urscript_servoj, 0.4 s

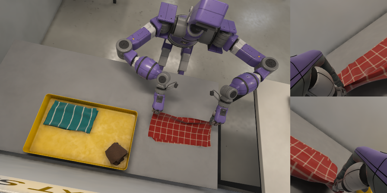R joints 120 43 -85 111 42 -74 72, 613 -107 882, 20 1 -98, 98 3 20, 0, tips 15 43 125, 16 55 126, 6 45 63, -10 44 55. L joints 139 61 -108 114 49 -58 70, 604 237 882, 20 1 -98, -98 -3 -20, 0, tips 16 -39 124, 17 -53 126, 7 -45 63, -10 -43 55. Torso joints 290. Base. Camera 939 -240 1882, -38 4 -93, -20 97 12
servoj([2.0964, 0.7459, -1.4832, 1.9353, 0.7321, -1.2973, 1.2555]) # right
rq_move(255) # right
set_thumb([0.015, 0.043, 0.125]) # right
set_index([0.016, 0.055, 0.126]) # right
set_middle([0.006, 0.045, 0.063]) # right
set_ring([-0.010, 0.044, 0.055]) # right
servoj([2.4249, 1.0646, -1.8856, 1.9838, 0.8502, -1.0061, 1.2181]) # left
rq_move(255) # left
set_thumb([0.016, -0.039, 0.124]) # left
set_index([0.017, -0.053, 0.126]) # left
set_middle([0.007, -0.045, 0.063]) # left
set_ring([-0.010, -0.043, 0.055]) # left
set_torso([0.290])
set_base([0.000, 0.000, 0.0000])

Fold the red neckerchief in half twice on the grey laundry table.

servoj([2.0225, 0.8056, -1.5102, 2.1033, 0.7671, -1.3805, 1.3336]) # right
set_thumb([0.018, 0.071, 0.113]) # right
set_index([0.022, 0.026, 0.113]) # right
servoj([2.3792, 1.1486, -1.9316, 2.1524, 0.8544, -1.0736, 1.2667]) # left
set_thumb([0.018, -0.062, 0.114]) # left
set_index([0.021, -0.028, 0.114]) # left
set_middle([0.007, -0.044, 0.063]) # left
set_ring([-0.010, -0.042, 0.056]) # left
set_base([0.000, 0.000, -0.0001])
